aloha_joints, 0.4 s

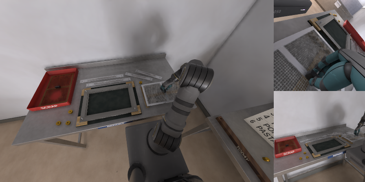R joints 37 31 -1 97 29 79 -141, 384 -158 45, 0 0 -100, -1 100 0, 5, tips 13 30 104, 20 48 105, 5 48 105. Torso joints 522. Base. Head -12 54. Camera 11 144 629, 57 -12 -81, -20 -98 0
[0.654, 0.535, -0.010, 1.693, 0.506, 1.381, -2.459, 0.07, 0.013, 0.030, 0.104, 0.020, 0.048, 0.105, 0.005, 0.048, 0.105, 0.522, 0.000, 0.000, 0.000, -0.202, 0.950]

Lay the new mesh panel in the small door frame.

[0.647, 0.501, -0.006, 1.697, 0.506, 1.403, -2.436, 0.00, 0.020, 0.069, 0.077, 0.015, 0.025, 0.093, 0.004, 0.028, 0.093, 0.522, 0.000, 0.000, 0.000, -0.203, 0.949]
